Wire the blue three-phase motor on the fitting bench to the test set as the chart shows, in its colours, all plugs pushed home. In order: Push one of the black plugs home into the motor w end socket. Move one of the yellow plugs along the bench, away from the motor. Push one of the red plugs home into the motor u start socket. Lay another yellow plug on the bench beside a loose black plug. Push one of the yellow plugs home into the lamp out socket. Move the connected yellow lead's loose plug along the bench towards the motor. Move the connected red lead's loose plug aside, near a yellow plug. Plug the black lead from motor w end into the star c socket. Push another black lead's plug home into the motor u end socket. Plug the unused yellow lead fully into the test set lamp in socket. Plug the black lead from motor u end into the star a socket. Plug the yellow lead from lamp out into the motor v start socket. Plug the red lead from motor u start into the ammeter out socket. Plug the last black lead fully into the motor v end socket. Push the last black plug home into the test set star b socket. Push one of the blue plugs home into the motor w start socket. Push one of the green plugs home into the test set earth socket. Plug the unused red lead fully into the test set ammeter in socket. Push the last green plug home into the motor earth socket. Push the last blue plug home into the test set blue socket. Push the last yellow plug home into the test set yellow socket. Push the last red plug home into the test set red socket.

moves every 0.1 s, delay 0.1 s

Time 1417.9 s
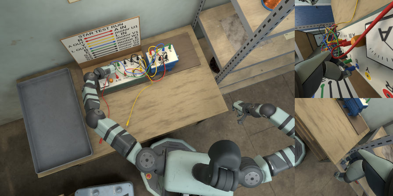C577 R625825304513594469461533586017t513518604i513560605m505536563r492534556e672742255 L444830376496569572400500494002t513472605i513452607m506462552r492464547e440761285

L501502496t502479492i504521491
L499502496t502476491i504523490
L498502496t503474490i505524489
L497502497
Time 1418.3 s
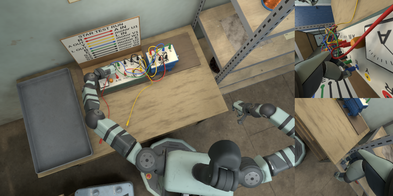C577 R625825304513594469461533586017t513518604i513560605m505536563r492534556e672742255 L444831376496569572400500494002t512472605i514453607m506462552r492464547e440761284

L497502499
L498502501
L499503501
L500503500
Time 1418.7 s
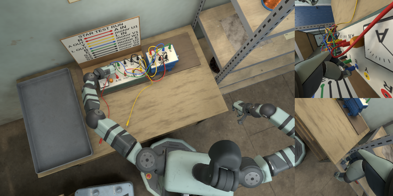C577 R625825304513594469461533586017t513518604i513560605m505536563r492534556e672742255 L443831376496569572400500494002t512471605i513452607m506462552r492464547e440762285

L501502499
L501501498
hold
hold
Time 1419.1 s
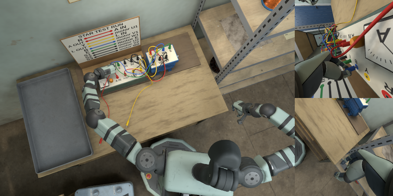C577 R624825304513594469461533586017t513518604i513560605m505536563r492534556e672742255 L444831376496569572400500494002t512471605i513452607m506462552r492464547e440762285

hold
hold
L500499498
L500500499
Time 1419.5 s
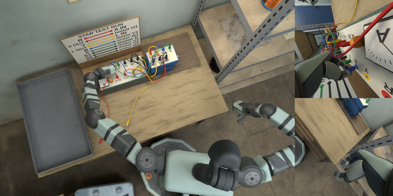C577 R624825304513594469461533586017t513518604i513560605m505536563r492534556e672742255 L444831376496569572400500494002t512471605i513452607m506462552r492464547e440761285

hold
L501501499t502477491i504524490
L502501498t502476490i505525488
L501501497
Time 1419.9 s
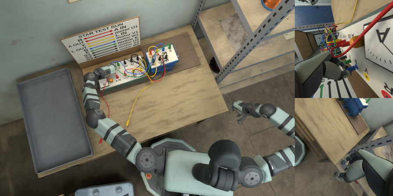C577 R624825304513594469461533586017t513518604i513560605m505536563r492534556e672742255 L444831376496569572400500494002t512471605i514452607m506462552r492464547e440762285

L500501496
L499500497i505525489
L498500498
L498501499
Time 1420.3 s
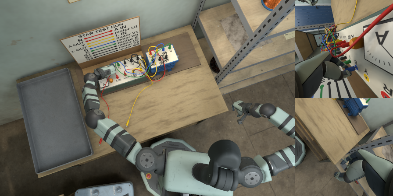C577 R624825304513594469461533586017t513518604i513560605m505536563r492534556e672742255 L444831376496569572400500494002t512471605i513452607m506462552r492464547e440761285

L498501500
L500501501
hold
L500501499
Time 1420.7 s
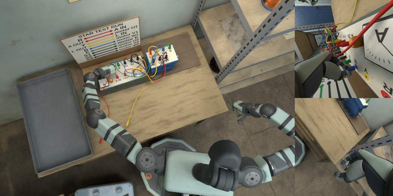C577 R625825304513594469461533586017t513518604i513560605m505536563r492534556e672742255 L444831376496569572400500494001t512471605i513452607m506462552r492464547e441762285

L500501497
L500501497
hold
hold
